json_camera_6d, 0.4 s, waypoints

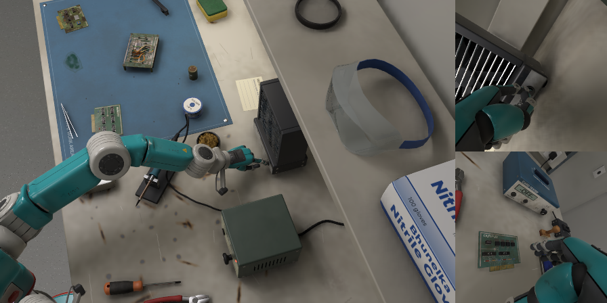R -228 361 890, 0 51 86, 88 41 -24, 63, tips 10 -8 81, 14 69 82, 3 70 83, -8 70 80, -19 69 68. L 56 39 1203, 32 32 89, -88 46 15, 0, tips 21 -52 62, 18 -69 81, 4 -26 42, -7 -25 39, -15 -25 36. Camera 1062, 0 -51 -86
{"right": {"position": [-0.228, 0.361, 0.890], "rotation": [0.473, -0.758, 0.449, 0.881, 0.407, -0.241], "gripper": 0.063, "thumb": [0.010, -0.008, 0.081], "index": [0.014, 0.069, 0.082], "middle": [0.003, 0.070, 0.083], "ring": [-0.008, 0.070, 0.080], "little": [-0.019, 0.069, 0.068]}, "left": {"position": [0.056, 0.039, 1.203], "rotation": [0.359, 0.829, -0.428, -0.876, 0.458, 0.153], "gripper": 0.000, "thumb": [0.021, -0.052, 0.062], "index": [0.018, -0.069, 0.081], "middle": [0.004, -0.026, 0.042], "ring": [-0.007, -0.025, 0.039], "little": [-0.015, -0.025, 0.036]}}

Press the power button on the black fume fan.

{"right": {"position": [-0.228, 0.360, 0.890], "rotation": [0.474, -0.757, 0.450, 0.881, 0.408, -0.240], "gripper": 0.063, "thumb": [0.010, -0.008, 0.081], "index": [0.014, 0.069, 0.082], "middle": [0.003, 0.070, 0.083], "ring": [-0.008, 0.070, 0.080], "little": [-0.019, 0.069, 0.068]}, "left": {"position": [0.041, 0.042, 1.199], "rotation": [0.359, 0.829, -0.429, -0.876, 0.459, 0.152], "gripper": 0.000, "thumb": [0.022, -0.052, 0.062], "index": [0.019, -0.073, 0.080], "middle": [0.004, -0.026, 0.043], "ring": [-0.007, -0.025, 0.039], "little": [-0.014, -0.025, 0.037]}}
